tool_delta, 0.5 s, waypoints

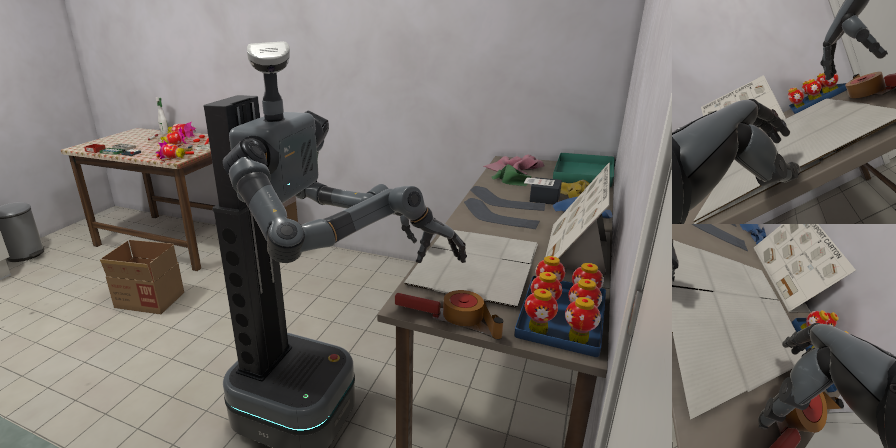R 268 695 1302, 0 100 -4, 99 1 16, 96, tips 17 -13 122, 29 106 123, 6 107 125, -18 107 121. L 258 750 1563, 33 82 -46, -75 52 40, 43, tips 17 -17 123, 26 -77 125, 6 -77 125, -15 -78 121. Base. Camera 820, -2 40 91, 100 5 0

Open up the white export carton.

R604644554499499482500t500500500i500500500m500500500r500500500 L499499506500500500501t500500500i500500500m500500500r500500500 B500500500
